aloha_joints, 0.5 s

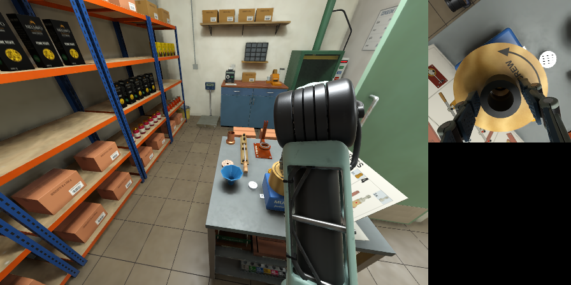R joints -23 31 -45 86 22 73 170, 541 -80 1027, -1 0 -100, 27 96 0, 63. Torso joints 311. Base. Head 12 33. Camera 7 154 1467, 82 18 -55, 22 -98 0
[-0.394, 0.540, -0.794, 1.502, 0.392, 1.275, 2.968, 0.46, 0.311, 0.000, 0.000, 0.000, 0.217, 0.580]

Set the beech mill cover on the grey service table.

[-0.667, 0.963, -1.517, 1.505, 0.951, 1.568, 3.013, 0.46, 0.311, 0.000, 0.000, 0.000, 0.217, 0.580]
